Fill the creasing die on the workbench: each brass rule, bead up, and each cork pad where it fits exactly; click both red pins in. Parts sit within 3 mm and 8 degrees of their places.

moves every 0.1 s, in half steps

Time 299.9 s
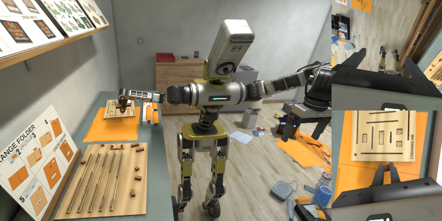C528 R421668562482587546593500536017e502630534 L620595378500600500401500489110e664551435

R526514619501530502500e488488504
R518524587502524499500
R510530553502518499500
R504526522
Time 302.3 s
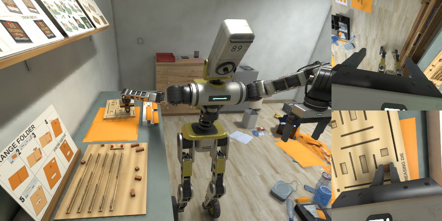C528 R425680582492590542598500518017e497629534 L620595378500600500401500489110e664551435

R500506497515500503500
hold
R500504500
hold
R500504500500500500510
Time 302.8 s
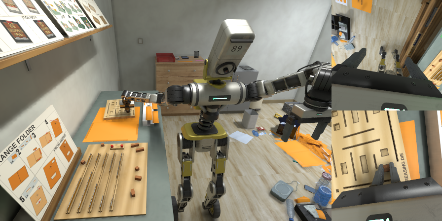C528 R425681582491587548598500518017e499630533 L620595378500600500401500489110e664551435

R500504500500500500508
hold
hold
R500496500
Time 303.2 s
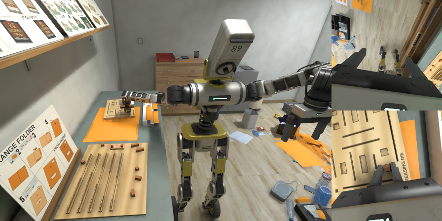C528 R425681582491587548598500518025e499630533 L620595378500600500401500489110e664551435

R499476496
R497454487500494500500e508494507
R489448450500474500500
R481456409500454500500
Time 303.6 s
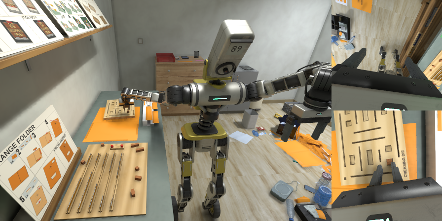C528 R424672575485587547595500530025e502629534 L620595378500600500401500489110e664552435

R474472381500444500500
R473490369500440500500
R474500364499438498500e517518492
R473502362499438498495e506536478
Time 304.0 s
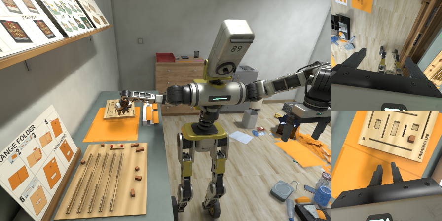C528 R418669547467587536573500568025e508631534 L620595378500600500401500489110e664552435

R474502361500438500500e497536477
R474502361500438500491e491522484
R475502363500438500500
R474500361500440500500
